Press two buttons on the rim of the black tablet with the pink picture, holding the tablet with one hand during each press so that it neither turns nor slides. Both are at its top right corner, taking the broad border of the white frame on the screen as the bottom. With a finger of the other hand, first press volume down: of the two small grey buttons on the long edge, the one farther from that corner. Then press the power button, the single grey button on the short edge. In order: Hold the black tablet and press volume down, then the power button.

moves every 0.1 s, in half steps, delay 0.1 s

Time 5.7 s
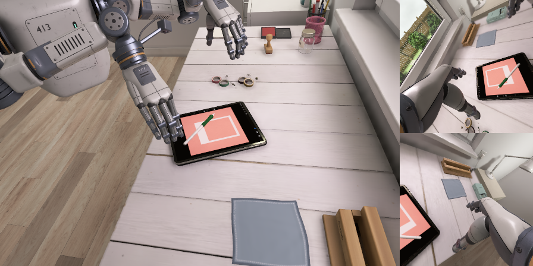C543 R471594366500600500558500419096t515488623i521606624m504606625r487607622l472604602e394557360 L507585432500600500443500582096t515512623i521394624m504394625r487393622l472396602e481579502

hold
Lt507496501i500497499m500499500
Lt537474501i501491496m500491499r500496499
Lt558443487i503475486m500478495r499487495l497496497
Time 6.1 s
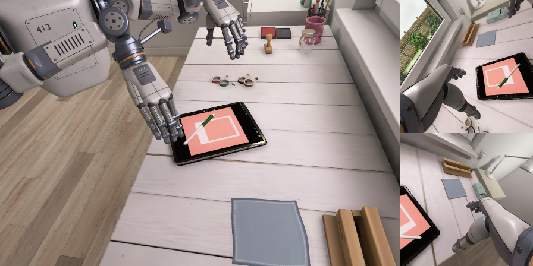C543 R471594366500600500558500419096t515488623i521606624m504606625r487607622l472604602e394557360 L507585432500600500443500582096t520509624i521393624m504393625r487393622l472396602e481579502

Lt550418467i505470479m500461483r497472485l494491493
Lt510412453i505472478m500465479r496469480l490484486
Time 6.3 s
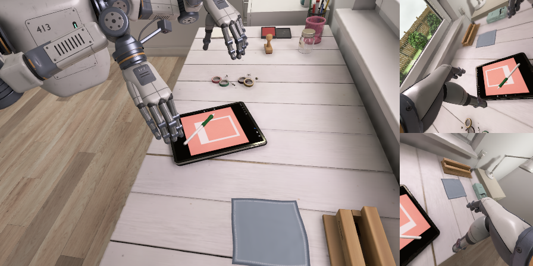C543 R471594366500600500558500419096t515488623i521606624m504606625r487607622l472604602e394557360 L507585432500600500443500582082t565475619i523379617m504377623r487384619l471395602e481579502

Lt485439464i503484485r496479484l491484485
Li501495495m501491491l494492492
